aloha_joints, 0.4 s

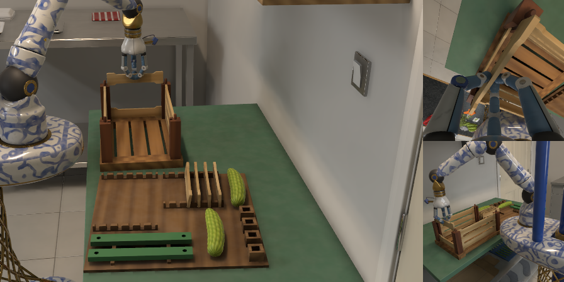R joints -48 31 -2 90 2 58 135, 409 366 196, 1 1 -100, 0 -100 -1, 2, tips 0 -13 146, 5 5 143, -5 5 144. Torso joints 572. Base. Camera 345 -1760 956, 15 89 -43, 99 -15 2
[-0.834, 0.542, -0.036, 1.566, 0.027, 1.018, 2.362, 0.02, 0.000, -0.013, 0.146, 0.005, 0.005, 0.143, -0.005, 0.005, 0.144, 0.572, 0.000, 0.000, 0.000]

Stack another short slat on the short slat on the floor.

[-0.833, 0.557, -0.037, 1.583, 0.029, 0.984, 2.359, 0.13, 0.000, 0.010, 0.131, -0.018, -0.010, 0.124, 0.018, -0.011, 0.124, 0.572, 0.000, 0.000, 0.000]
